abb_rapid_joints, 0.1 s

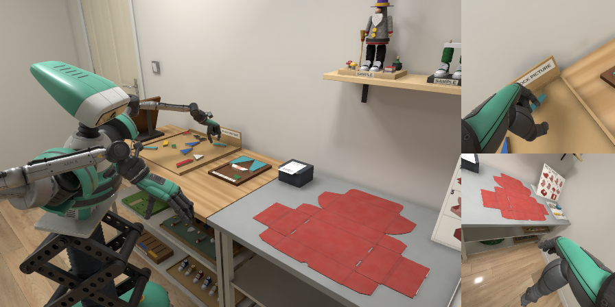R joints 47 116 -12 138 98 -61 44, 404 -290 226, 0 0 -100, 100 0 0, 96, tips 15 -12 123, 21 106 124, 4 106 125, -13 107 122, -28 104 102. L joints 63 105 -65 85 82 -44 42, 430 698 71, 7 -7 -99, -66 -75 0, 23, tips 15 -20 124, 15 -74 126, 6 -43 74, -10 -40 66, -21 -39 59. Torso joints 176. Base. Camera 624 -1036 725, -6 92 -39, 100 5 -3
T_ROB_R: MoveAbsJ [46.6,116.3,-11.5,138.3,98.5,-61.4,44.0], vmax, fine, tool0;
T_ROB_R: g_MoveTo 96.0;
T_ROB_R: Set_thumb [14.9,-12.0,123.1];
T_ROB_R: Set_index [21.1,105.6,124.2];
T_ROB_R: Set_middle [3.9,106.3,125.3];
T_ROB_R: Set_ring [-12.6,106.7,121.6];
T_ROB_R: Set_little [-28.2,104.3,102.2];
T_ROB_L: MoveAbsJ [62.7,104.9,-64.7,84.8,81.6,-44.4,41.7], vmax, fine, tool0;
T_ROB_L: g_MoveTo 23.2;
T_ROB_L: Set_thumb [15.4,-20.5,124.2];
T_ROB_L: Set_index [15.0,-73.9,125.5];
T_ROB_L: Set_middle [6.4,-43.4,74.3];
T_ROB_L: Set_ring [-10.2,-40.3,65.6];
T_ROB_L: Set_little [-21.2,-39.3,59.1];
Set_torso [175.9];
Set_base [0.0,0.0,0.0];

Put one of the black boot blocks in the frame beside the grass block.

T_ROB_R: MoveAbsJ [46.6,116.3,-11.5,138.3,98.4,-61.4,44.0], vmax, fine, tool0;
T_ROB_L: MoveAbsJ [60.6,105.1,-63.9,83.6,72.9,-48.7,61.2], vmax, fine, tool0;
T_ROB_L: g_MoveTo 22.9;
T_ROB_L: Set_thumb [15.3,-21.1,124.1];
T_ROB_L: Set_index [15.0,-73.3,125.4];
T_ROB_L: Set_middle [6.3,-43.5,73.8];
T_ROB_L: Set_ring [-10.2,-40.2,65.4];
T_ROB_L: Set_little [-21.1,-39.6,58.8];
